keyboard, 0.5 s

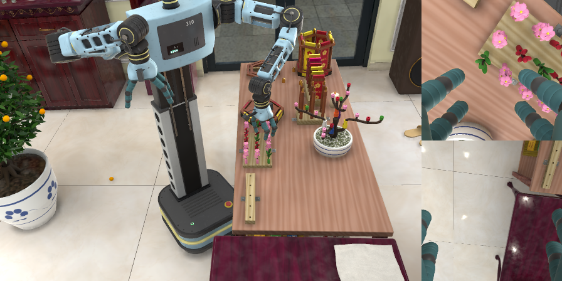R -248 627 969, 0 100 0, 100 0 4, 112, tips 19 -66 131, 19 66 131, -19 66 131, -19 -66 131. L 130 1012 1240, 7 100 -4, -48 6 87, 51, tips 19 33 131, 19 -34 131, -19 -33 131, -19 32 131. Base. Camera 1197, -6 64 77, 100 9 0

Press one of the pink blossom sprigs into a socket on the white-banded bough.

R> a1 L> a69 f51 s17 i1 q11 j3 x1
